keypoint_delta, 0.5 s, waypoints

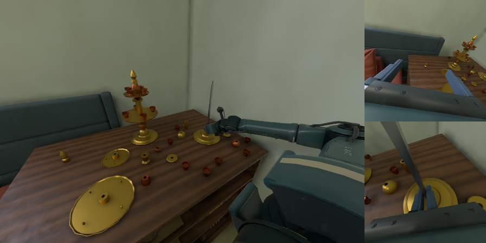R 147 383 611, -36 57 73, 90 0 44, 8. L -519 103 53, -22 29 93, 97 0 23, 110. Base. Head -39 29. Camera 440, 0 48 88, 100 0 0

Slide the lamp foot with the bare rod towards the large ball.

R502501446507502503493502496 L499499499502502499502503502 E499500
